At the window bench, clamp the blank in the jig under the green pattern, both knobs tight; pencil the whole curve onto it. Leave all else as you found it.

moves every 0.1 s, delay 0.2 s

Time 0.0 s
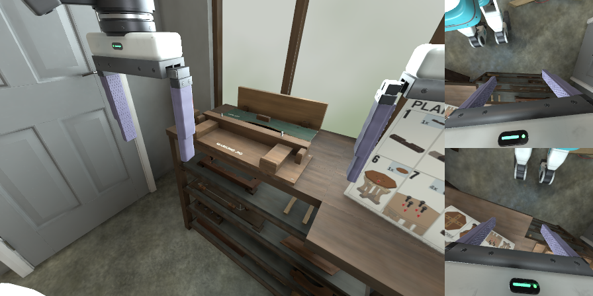C533 R565547295500600500411500546128e601492230 L471544320500600500411500546128e402489290 E528533

hold
R500498500 L500498500
R500494500e500494500 L500494500e500494500
R500487500e500487500 L500487500e500487500
R500481500e500481500 L500481500e500481500
R500477500e499479500 L500477500e500479500
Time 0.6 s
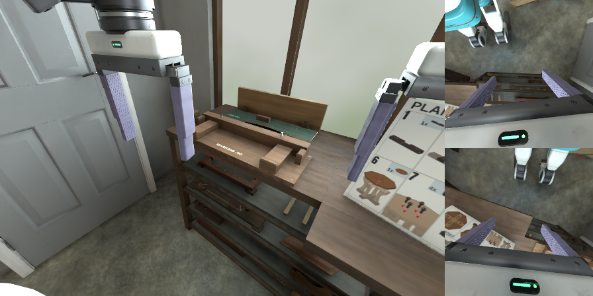C533 R565546295500600500411500546128e601493230 L471544320500600500411500546128e403490290 E528533

R500476500e499478500 L500476500e501478499
R500477500e499479500 L500477500e501479499
R500480500e500481500 L500480500e500480500
R500481500e500481500 L500481500e500481500
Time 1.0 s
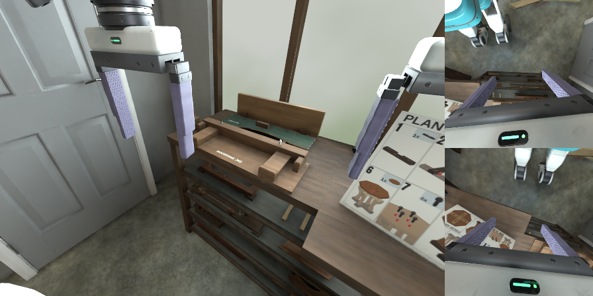C533 R565545295500600500411500546128e601491230 L471542320500600500411500546128e403489290 E528533

R500482500e501481500 L500482500e500481500
R500481500e500480500 L500481500e500480500
R500480500e500480500 L500480500e500480500
R500480500e500480500 L500480500e500480500
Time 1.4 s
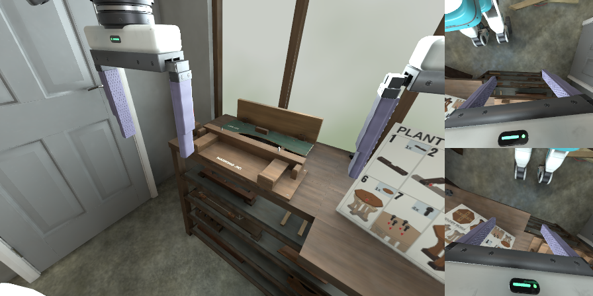C533 R565545295500600500411500546128e601493230 L471542320500600500411500546128e403490290 E528533

R500480500e500480500 L500481500e500480500
R500480500e500480500 L500480500e500480500
R500480500e500480500 L500480500e500480500
R500481500e500480500 L500480500e500480500
